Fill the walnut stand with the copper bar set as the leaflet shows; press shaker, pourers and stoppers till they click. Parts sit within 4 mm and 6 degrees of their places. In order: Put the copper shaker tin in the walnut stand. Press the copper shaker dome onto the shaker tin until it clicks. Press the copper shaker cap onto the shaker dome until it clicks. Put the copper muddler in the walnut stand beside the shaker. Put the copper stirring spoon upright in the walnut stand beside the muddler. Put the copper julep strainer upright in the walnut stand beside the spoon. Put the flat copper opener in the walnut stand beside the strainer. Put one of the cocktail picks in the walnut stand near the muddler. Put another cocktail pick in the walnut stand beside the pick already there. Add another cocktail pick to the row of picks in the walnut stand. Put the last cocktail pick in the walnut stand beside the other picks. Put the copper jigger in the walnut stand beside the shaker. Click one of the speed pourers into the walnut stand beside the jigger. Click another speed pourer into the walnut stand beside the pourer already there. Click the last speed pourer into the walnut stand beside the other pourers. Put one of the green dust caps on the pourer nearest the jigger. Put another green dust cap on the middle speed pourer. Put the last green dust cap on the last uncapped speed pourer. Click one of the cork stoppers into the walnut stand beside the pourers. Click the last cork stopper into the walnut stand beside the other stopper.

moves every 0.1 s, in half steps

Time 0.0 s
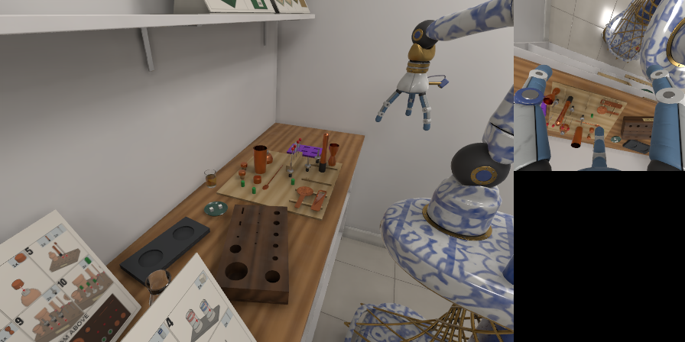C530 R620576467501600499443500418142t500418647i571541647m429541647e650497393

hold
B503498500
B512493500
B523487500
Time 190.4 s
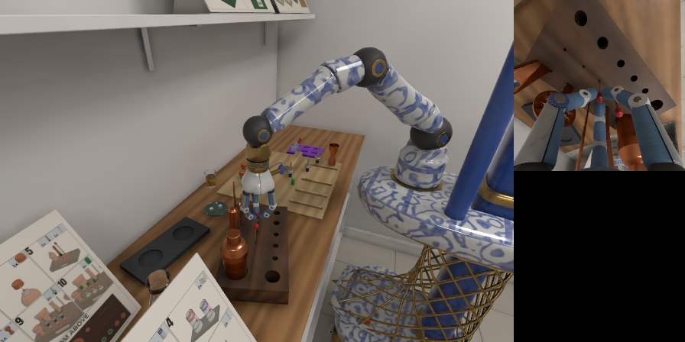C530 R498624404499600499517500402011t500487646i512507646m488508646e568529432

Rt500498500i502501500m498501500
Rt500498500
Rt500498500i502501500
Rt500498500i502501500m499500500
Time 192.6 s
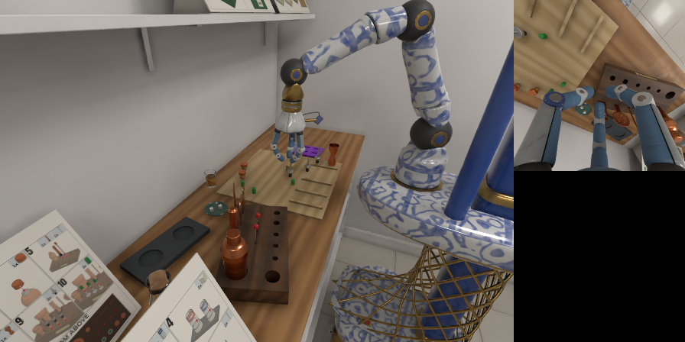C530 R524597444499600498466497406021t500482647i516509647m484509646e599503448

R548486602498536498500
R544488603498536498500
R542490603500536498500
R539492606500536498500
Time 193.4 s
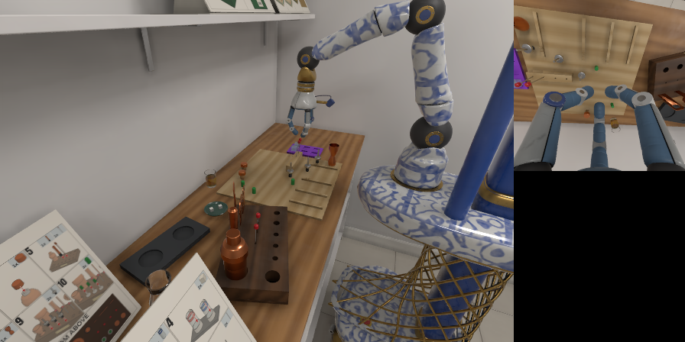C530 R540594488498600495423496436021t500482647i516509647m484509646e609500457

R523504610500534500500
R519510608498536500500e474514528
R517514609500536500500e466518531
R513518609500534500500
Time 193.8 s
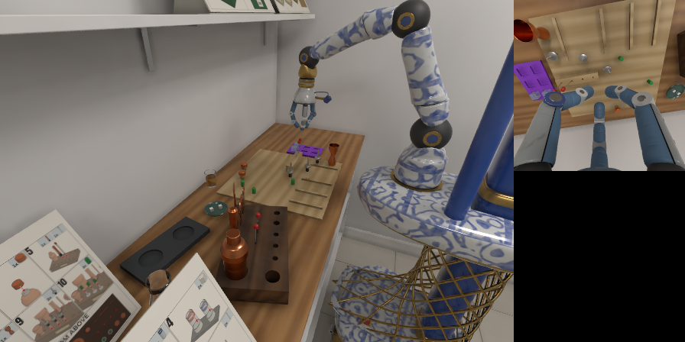C530 R544596511497600495410495458021t500482647i516509647m484509646e604502463

R511524608500532502500
R508536604500532502500
R507546594500530502500
R503554568500522502500
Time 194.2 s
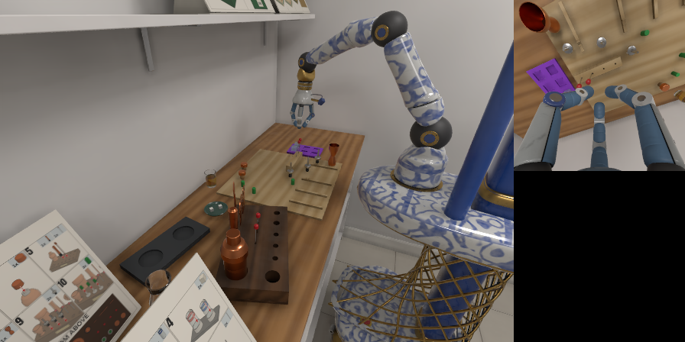C530 R545604531495600494402494479021t500482647i516509647m484509646e596509474

R500556544502514500500
R499546520
R499530506
R500514500
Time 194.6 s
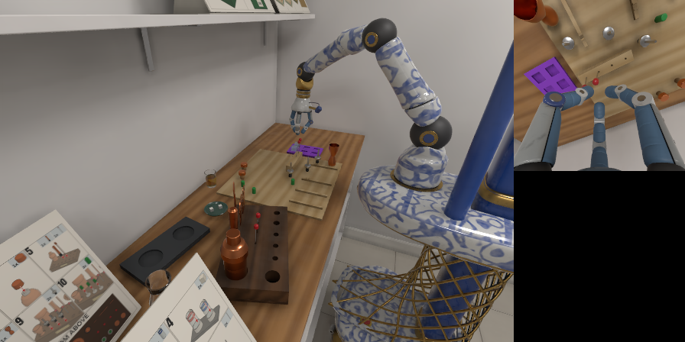C530 R545613535495600495402495483021t500482647i516509647m484509646e591514479

R500504500500500502500
hold
hold
hold
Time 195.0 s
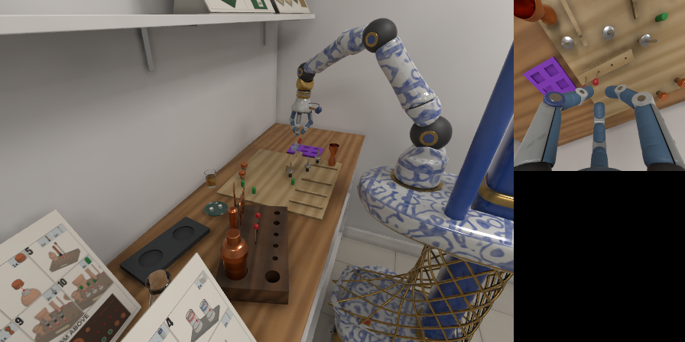C530 R545613535495600495402494483021t500482647i516509647m484509646e592514479

R504508497501500504500
R508516499499500508500
R510524501499500510500
R506530501
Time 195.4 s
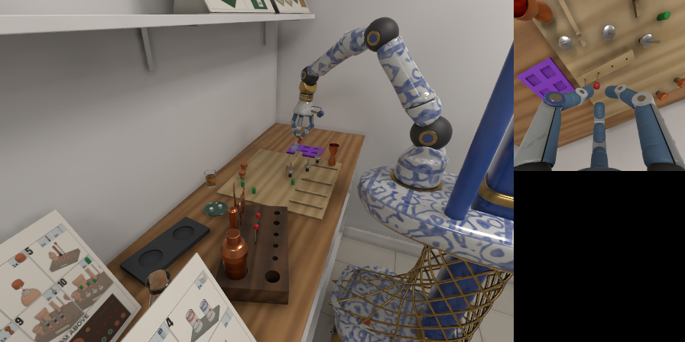C530 R546617535489599495402489483021t500482647i516509647m484509646e593513480

R504532499501500504500
R500532500
R500526500
R500520498
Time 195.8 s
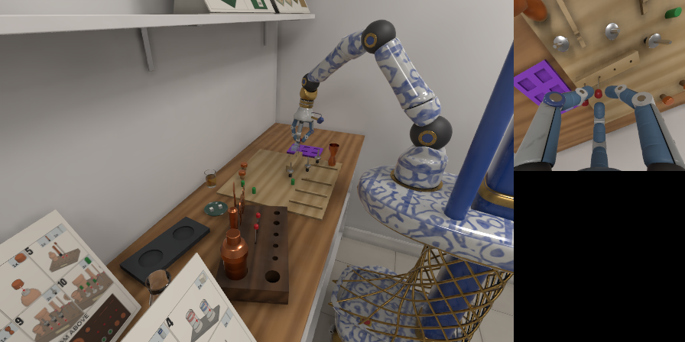C530 R546623535488599495402488483021t500482647i516509647m484509646e592515482

R500512500
hold
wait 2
Rt500505500i496497500m503498500
hold
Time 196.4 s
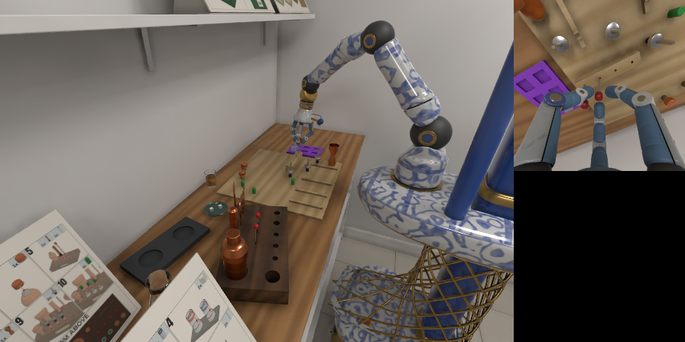C530 R546624535488599495402488483021t500482647i516509647m484509646e592515483

Rt500505500i496497500m504498500
Rt500505500i495498500m504498500
Rt500505500i495498500m504498500
Ri497499500m502499500
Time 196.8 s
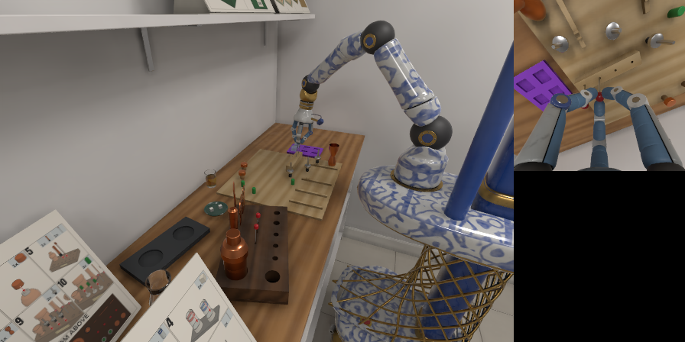C530 R546624535488599495402488483010t500489647i511507647m488507647e592515483

Rt500503498i496497497m504497498
Rt500506496i492494494m508495495
Rt500508495i489493493m512493493
Rm511494494
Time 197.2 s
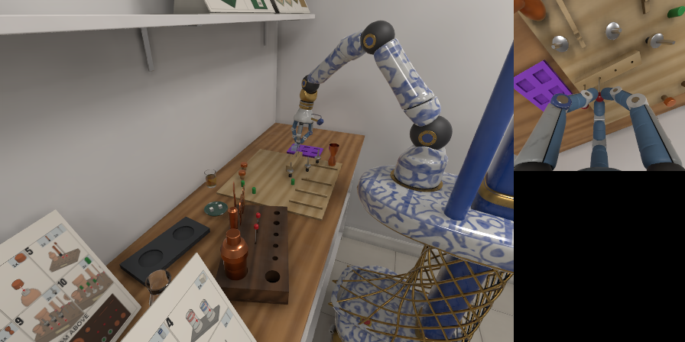C530 R546624535488599495402488483008t500489646i510505646m488507646e592515483

Rm510494494
hold
hold
R502484500
R504468499
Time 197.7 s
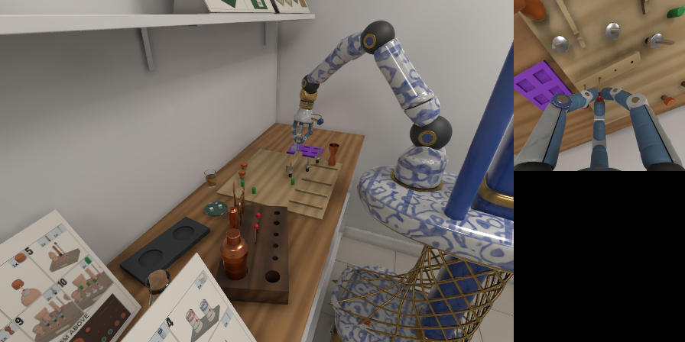C530 R546623535488599495402488483007t500489646i510505646m489507646e592515482

R506448501
R504434497500498500500
R495424478500490498500
R484420456500482498500
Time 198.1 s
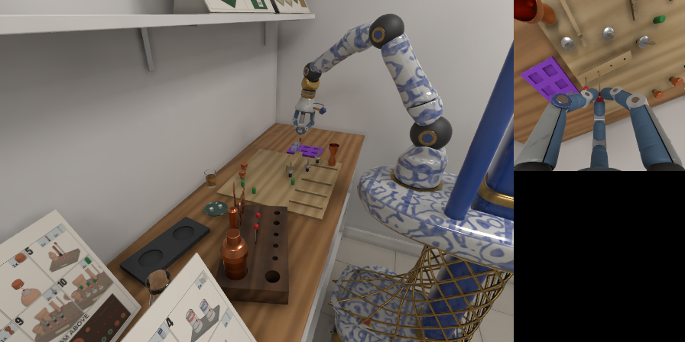C530 R547610534489599495403488480007t500489646i510505646m489507646e597510478

R473430433500472498500
R467442418500464498500
R464456412501462496500
R462466410501462496500
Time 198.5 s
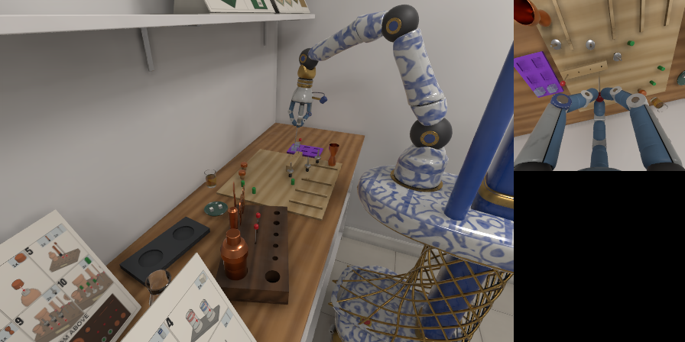C530 R540598518491599494410490458007t500489646i510505646m489507646e601505469

R462472410502462498500
R464476410500460498500
R464480410500460498500
R462482410502462498500e494496471
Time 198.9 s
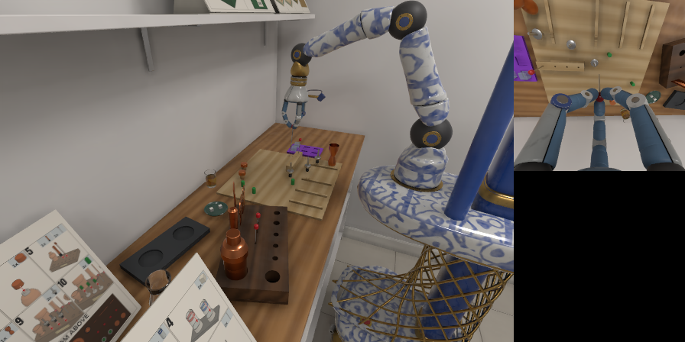C530 R533592499495600493425492434007t500489646i510505646m489507646e602503463

R464484412502462500500e492498471
R464486410502462500500
R464490410502462500500
R464492410502462498500
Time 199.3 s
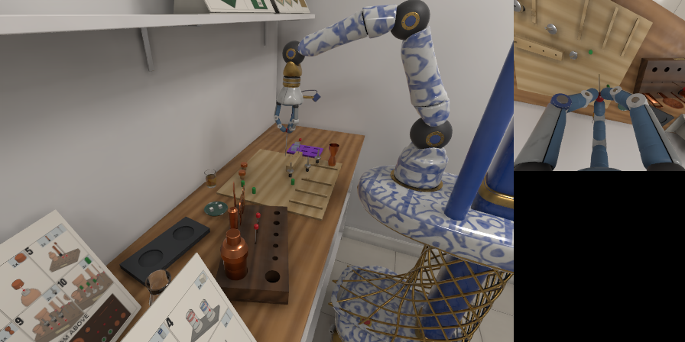C530 R526590483497600494444493418007t500489646i510505646m489507646e600503458

R464494410502460498500
R462496412502460500500i489495494
R464500410502462500500
R464502410500462500500
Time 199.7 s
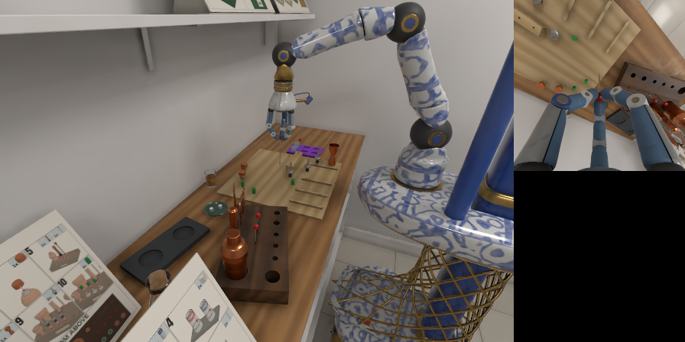C530 R518589462500600496472496404007t500489646i510506646m489507646e596505454

R464502410500462502500
R464504412502462502500
R464508412502462502500
R462512410502462502500
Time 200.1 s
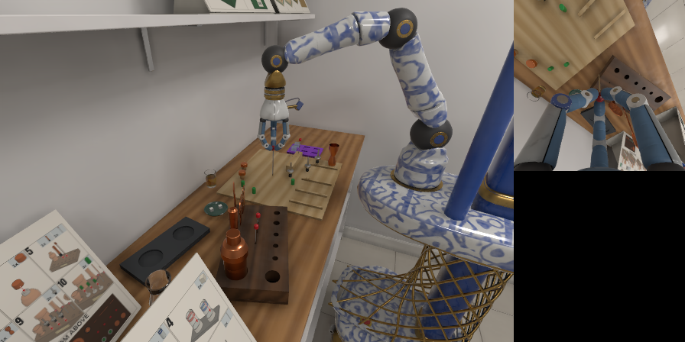C530 R510590443501600497500497400007t500490646i510506646m489507646e589508449

R464518410502462502500
R466524412502462502500
R464534414500462502500
R464544416500464502500
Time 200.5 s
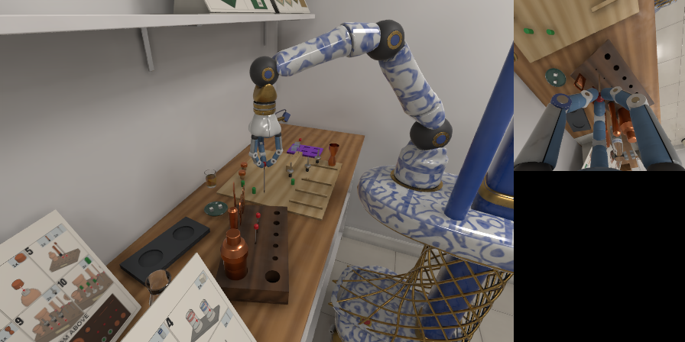C530 R503595424501600499528499404007t500490646i510506646m489507646e579515443

R473554435501472504500
R484558458501482504500
R493548481500492502500
R497534494
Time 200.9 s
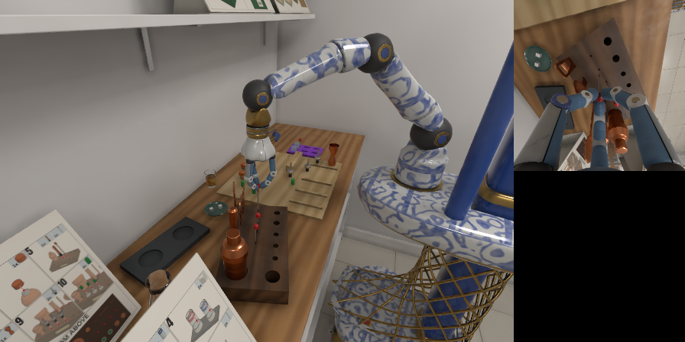C530 R499606414501600500542500409007t500490646i510506646m489507646e573522439

hold
R500504502
hold
hold
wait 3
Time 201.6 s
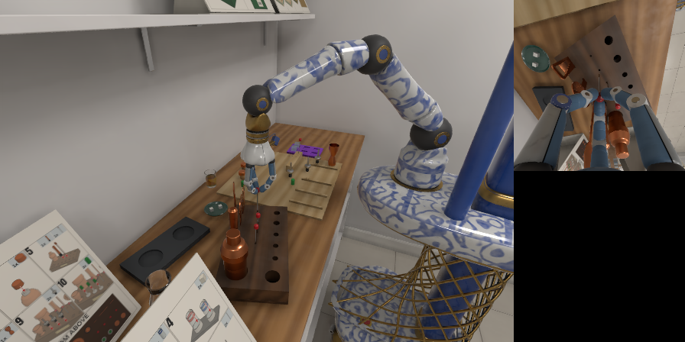C530 R498608414500600500542500409007t500490646i510506646m489507646e572522439

R503504504498500502500e505494495
R505510505
R505514505498500502500
R503516506
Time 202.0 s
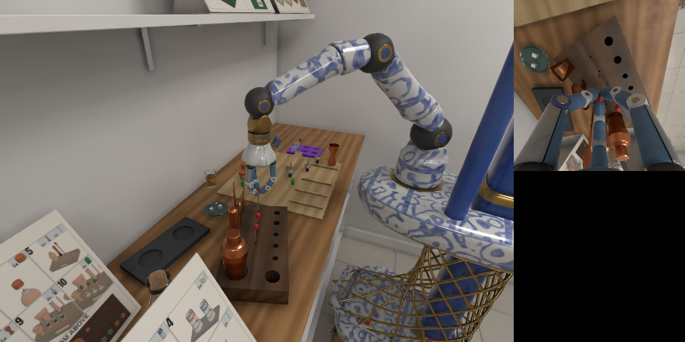C530 R499610415499600499542500409007t500490646i510506646m489507646e573521439

R501518504
R500520502
R500516500
R500512500
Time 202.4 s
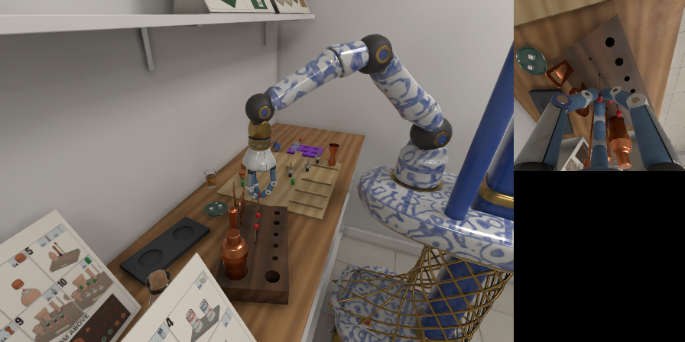C530 R499614415499600499542499409007t500490646i510506646m489507646e573522439

hold
hold
hold
R500510500
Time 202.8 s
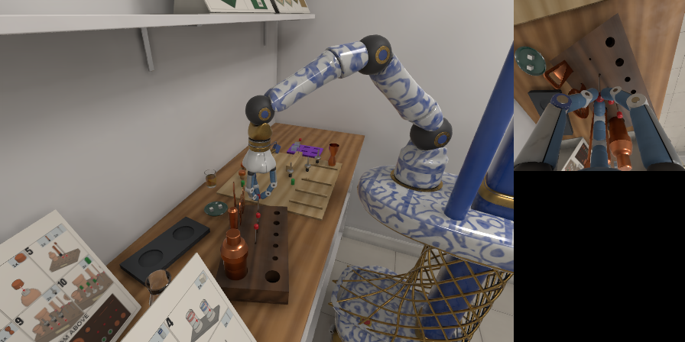C530 R499615415499600499542500409007t500490646i510506646m489507646e572522439

R500522500
R500530500
R500532500
R500530500
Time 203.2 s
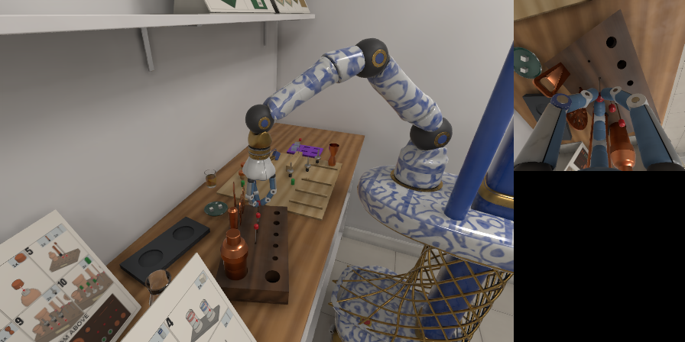C530 R499622415499600499542499409007t500490646i510506646m489507646e571524439

R500526500
R500514502
hold
hold
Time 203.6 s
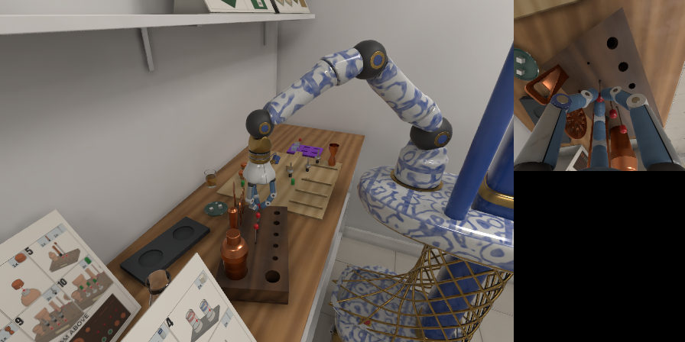C530 R499624415499600499542499409007t500490646i510506646m489507646e570525439

R500502500
Rt500505497i492497496m507496496
Rt500502499i497499499m503498499
Rt500499500i501500500m499500500
Rt500499500i501501500m499501500
Rt500498500i502501500m498501500
Rt500498500i502501500m498501500
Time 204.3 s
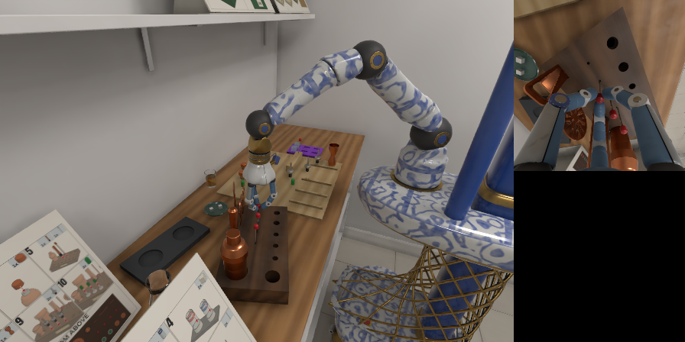C530 R499624415499600499542499409012t500487646i512507646m486508646e570525439

Rt500496500i503502500m497502500
Rt500496500m498501500
Rm499500500
Rt500498500i501501500
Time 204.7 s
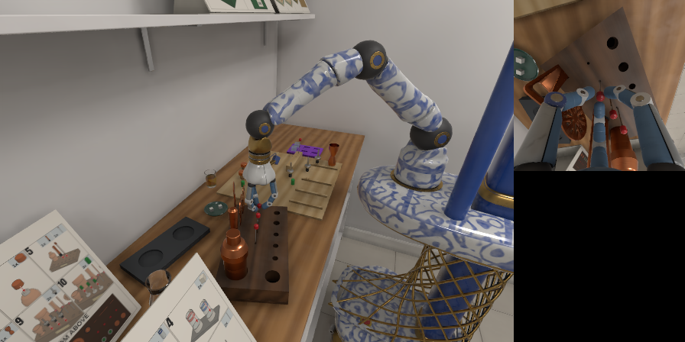C530 R499624415499600499542500409018t500483646i514508646m484509646e570525439

hold
hold
R500484500t500499500i502501500m499501500
R502466502
R508442517500504500500
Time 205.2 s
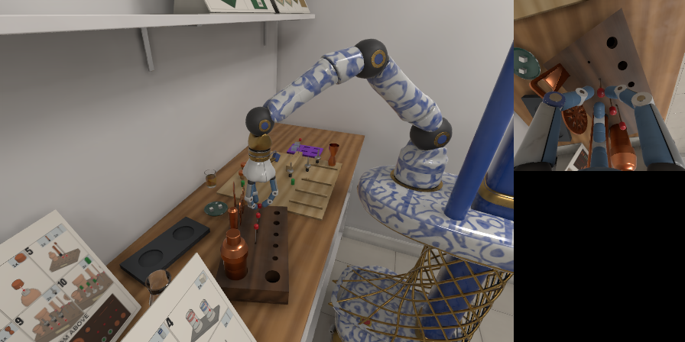C530 R499621415499600499542500409021t500482646i516509646m484509646e571524439

R515426534500508500500
R524424559500514500500
R533436580500518500500
R537448596500522500500
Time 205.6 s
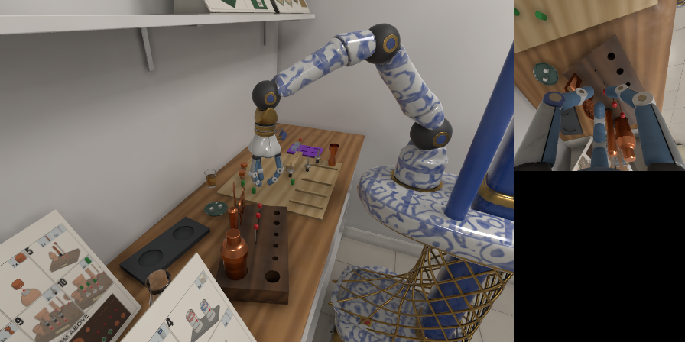C530 R504606426498600499534500406022t500482646i516510646m483510646e580515445

R540458602500524498500
R540466602500524498500
R540472604502524500500
R541476605502524500500
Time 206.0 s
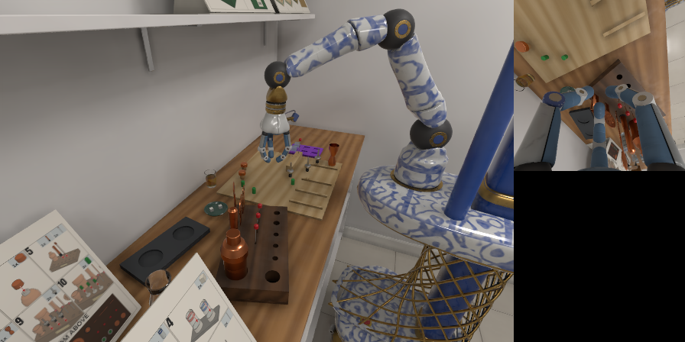C530 R512599448497600499517500401022t500482646i517510646m483510646e590507452

R541480605502524500500
R541482607502526498500
R543486607502526498500
R543490605500526500500
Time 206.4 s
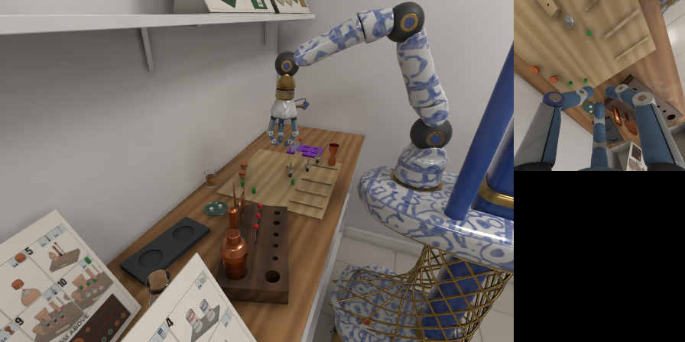C530 R520595470497600500498500400022t500482646i517510646m483510646e598504457

R541492607500526500500
R541494607502524500500
R541496607502524500500
R543500607502526500500e502502518
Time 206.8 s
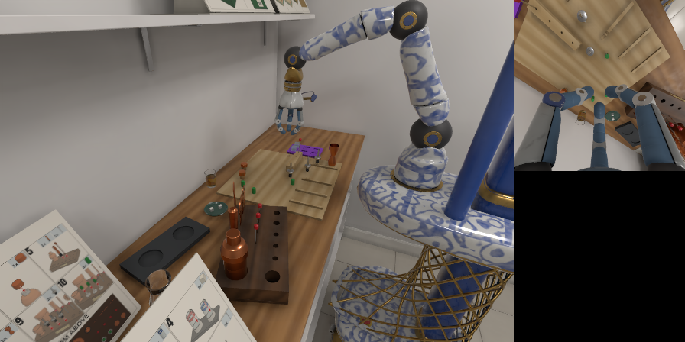C530 R529594493497600501480500402022t500482646i517510646m483510646e602503462

R543504607502526500500
R541508605502524500500
R541510605502524500500
R541516605502524500500
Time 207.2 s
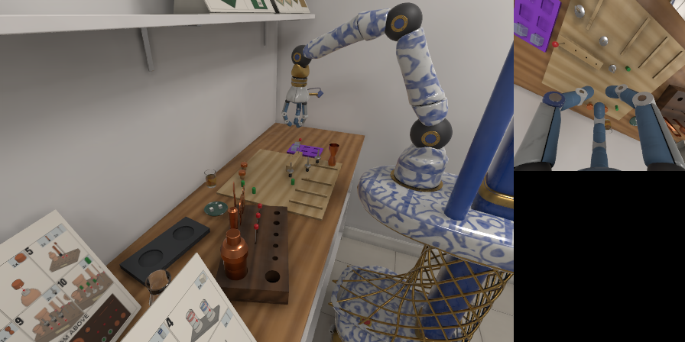C530 R538595515497600502462500407022t500482646i517510646m483510646e601505468

R540524604502526500500
R540534600502524500500
R537546592502522500500
R528556571502516500500
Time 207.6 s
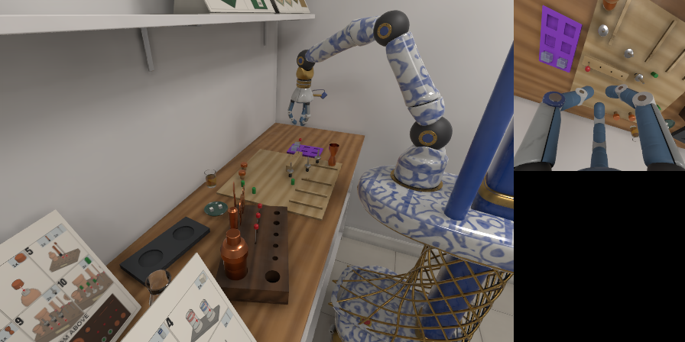C530 R546602536498600502447501415022t500482646i517510646m483510646e597509478

R516558544502510500500
R509548519
R503532506502502500500
R500516500
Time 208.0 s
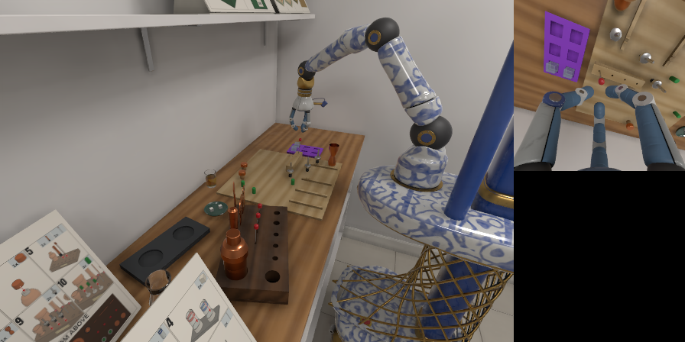C530 R548612542498600503443502418022t500482646i517510646m483510646e595513483

hold
hold
hold
hold
R502506498502500502500
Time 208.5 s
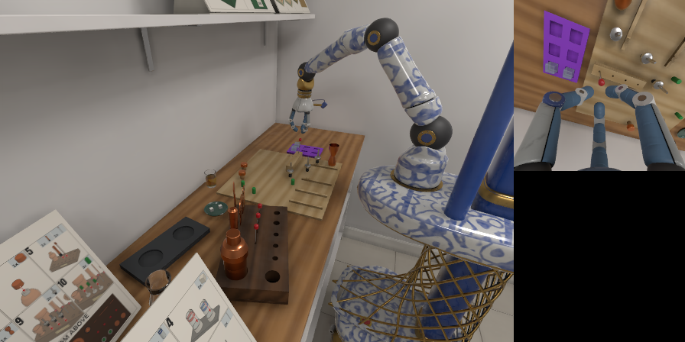C530 R548613542498600504443502418022t500482646i517510646m483510646e594513483

R503516495504500501500
R503524495504500501500
R502530498
R502532498
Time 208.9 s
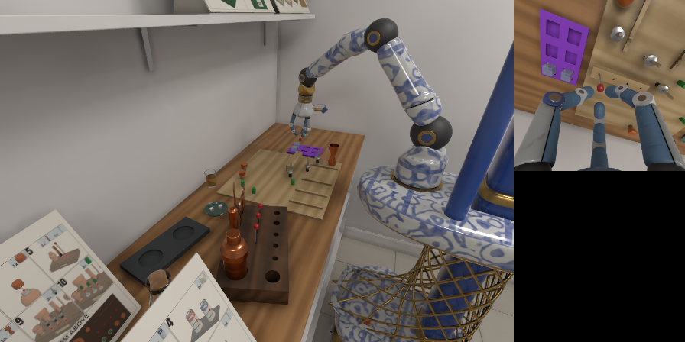C530 R549619541497600506443503418022t500482646i517510646m483510646e594514483

R500532500
R500526500
R500520500
R500512500
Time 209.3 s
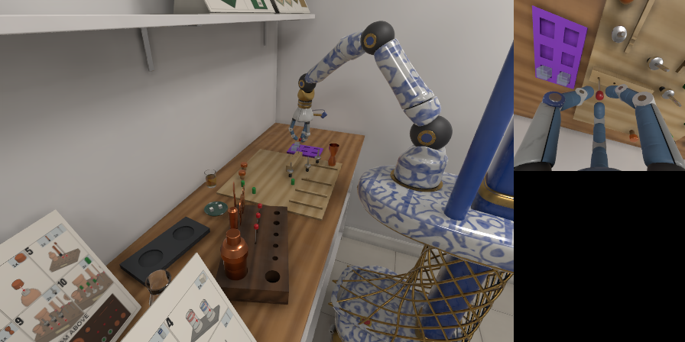C530 R549624541497600506443503418022t500482646i517510646m483510646e592515484

hold
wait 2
Rt500504500i496498500m503498500
hold
Rt500505500i496497500m503498500
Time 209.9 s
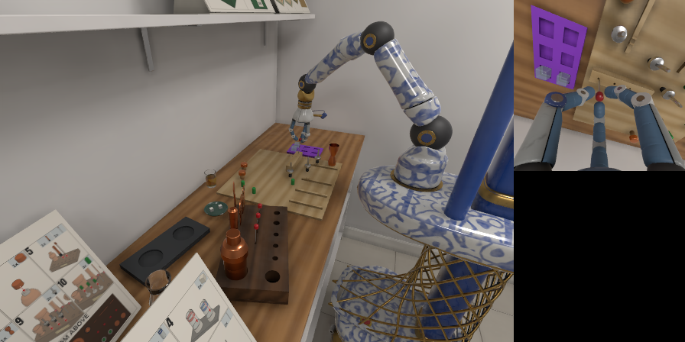C530 R549624541497600506443503418017t500484646i514508647m485508646e592516484

Rt500505500i496497500m504498500
Rt500504500i496497500
Rt500505500i495498500m504498500
Rt500501499i497499498m502499499
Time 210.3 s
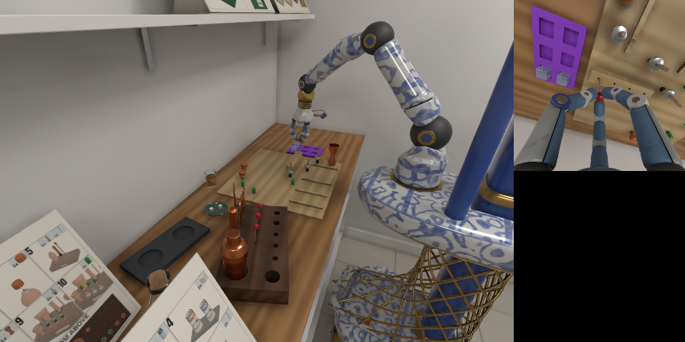C530 R549624541497600506443503418010t500489647i511506647m488507647e592516484

Rt500504498i494496496m506497497
Rt500507496i490494494m510494494
Rt500508496i489494494m511494494
hold
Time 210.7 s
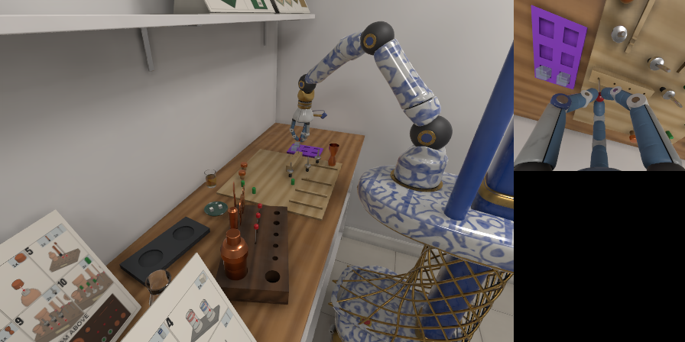C530 R549624541497600506443503418008t500489646i510506646m488506646e592516484

hold
R502484498
R502466498
R501448496
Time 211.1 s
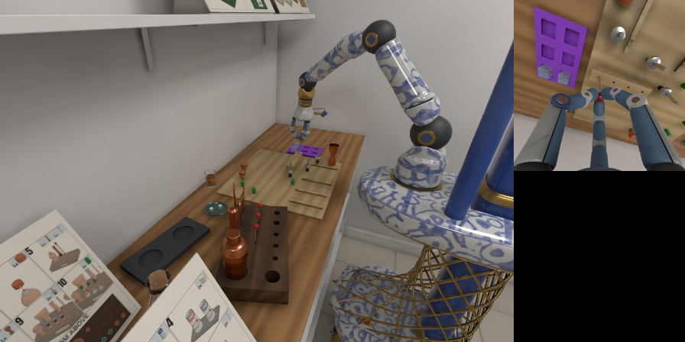C530 R549621541497600506443503418007t500489646i510506646m488506646e593514483

R499436492
R493424475500494500500
R482418454500488500500
R470428431500482500500
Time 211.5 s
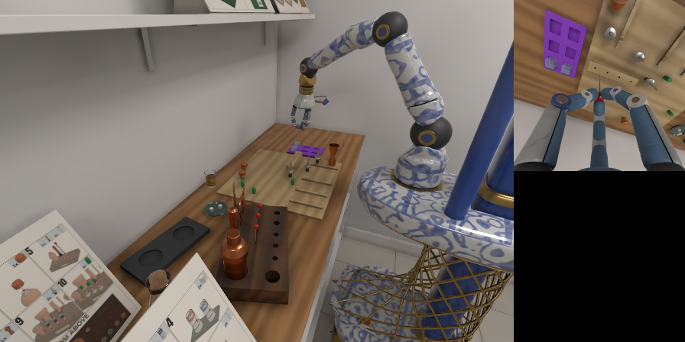C530 R547606536497600506446503416007t500489646i510506646m488506646e599509477

R464440416498478498500
R459454407498476498500e510480454
R456462401498474498500e506484457
R456470397498474498500
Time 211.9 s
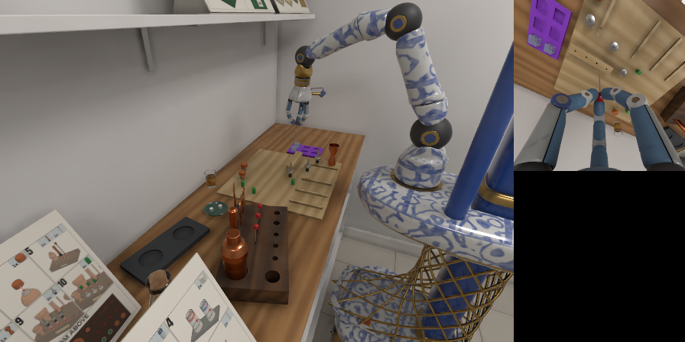C530 R540596520496600505459503409007t500489646i510506646m488506646e602504467

R456474397498474498500
R456480397496472499500
R454482397496472499500
R453486395498472498500
